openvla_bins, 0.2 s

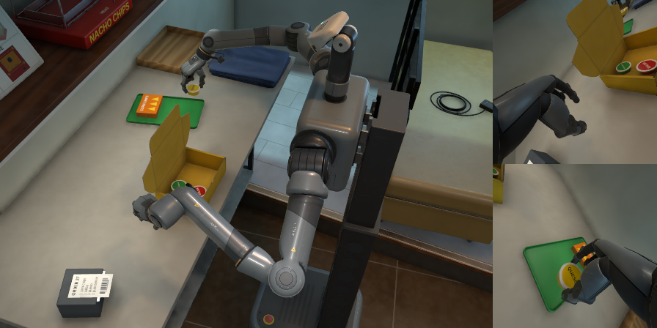R -224 -320 2050, -3 71 71, -91 27 -31, 35, tips 16 10 124, 26 79 125, 6 44 65, -13 41 58. L -287 165 1487, -14 60 78, 61 68 -41, 24, tips 17 -18 124, 26 -74 125, 6 -44 75, -13 -41 67. Base. Camera 2205, 2 -71 -70

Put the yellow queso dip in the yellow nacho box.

143 141 101 126 138 138 53 128 128 128 128 128 128 128 128 128 128 128 128 128 128 128 128 128 128 64 128 128 128 128 128 128 128 128 128 128 128 128 128 128 128
